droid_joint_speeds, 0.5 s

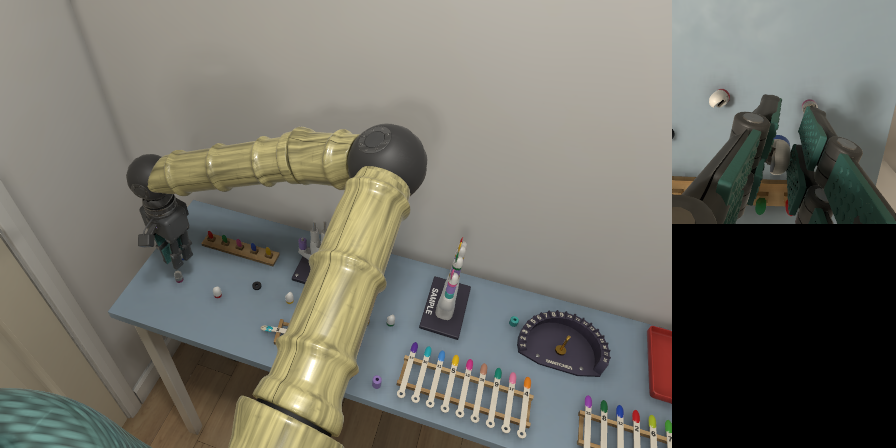R joints 107 20 65 105 -79 -68 -72, 675 66 910, 1 0 -100, 49 87 1, 17. Torso joints 632. Base. Camera -42 -338 1824, 67 5 -74, 8 -100 0

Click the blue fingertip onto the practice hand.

[0.18, 0.37, -0.13, 0.01, 0.12, -0.04, 0.84, 0.92, -0.001, 0.000, 0.000, 0.000]
